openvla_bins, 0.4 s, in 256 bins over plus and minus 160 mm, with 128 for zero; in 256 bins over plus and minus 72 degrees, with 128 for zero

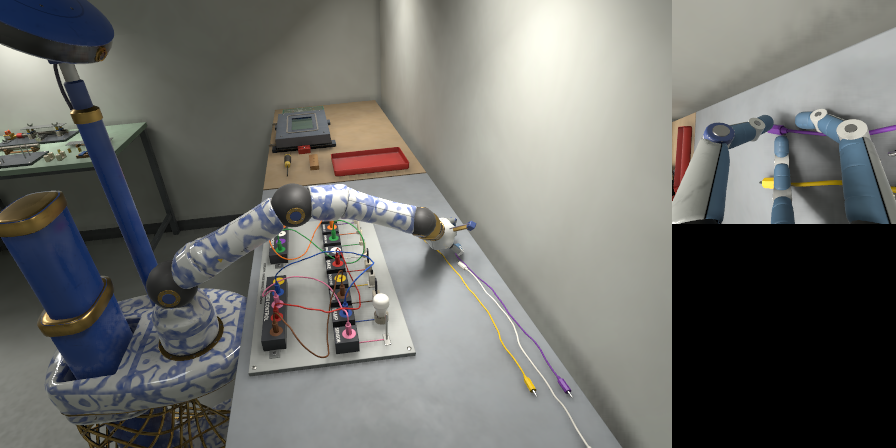R 343 50 1192, 53 22 82, -35 94 -2, 27, tips 0 -23 146, 24 9 144, -16 5 148. Base. Camera 702, -7 -85 -52

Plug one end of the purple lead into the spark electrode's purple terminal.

117 113 101 127 117 121 0 128 140 122 113 119 121 145 118 118 128 128 128
